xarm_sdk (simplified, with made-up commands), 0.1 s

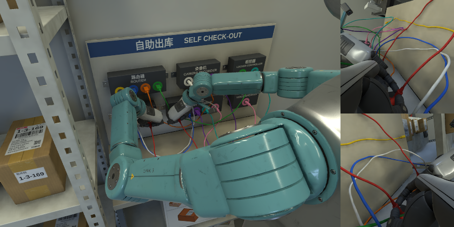R 613 101 114, 52 -27 -81, 7 96 -27, 1, tips 18 35 106, 18 57 108, 6 45 63. L 627 222 113, 55 2 -84, 13 99 10, 1, tips 18 -35 106, 18 -57 108, 6 -45 63. Base. Camera -62 400 625, 78 -30 -54, -38 -93 -2
right.set_servo_cartesian([612.9, 101.0, 113.5, -161.7, 31.2, -174.4])
right.set_gripper_position(6)
right.move_thumb(18.1, 35.3, 105.9)
right.move_index(18.5, 57.4, 107.7)
right.move_middle(6.4, 44.6, 62.8)
left.set_servo_cartesian([626.6, 222.1, 113.0, 173.0, 32.7, 168.7])
left.set_gripper_position(8)
left.move_thumb(17.7, -34.8, 106.0)
left.move_index(18.5, -56.8, 107.9)
left.move_middle(6.4, -44.6, 62.7)
base.move(0.0, 0.0, 0.0)

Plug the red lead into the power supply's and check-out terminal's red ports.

right.set_servo_cartesian([615.9, 99.0, 114.5, -161.7, 31.2, -174.5])
right.set_gripper_position(0)
right.move_thumb(18.1, 42.3, 102.9)
right.move_index(19.5, 50.4, 104.7)
right.move_middle(6.4, 44.4, 62.9)
left.set_servo_cartesian([628.8, 221.5, 113.7, 172.9, 32.4, 168.6])
left.set_gripper_position(0)
left.move_thumb(18.7, -43.8, 102.0)
left.move_index(20.5, -47.7, 102.9)
left.move_middle(6.4, -44.7, 62.6)
base.move(0.3, 0.0, 0.0)
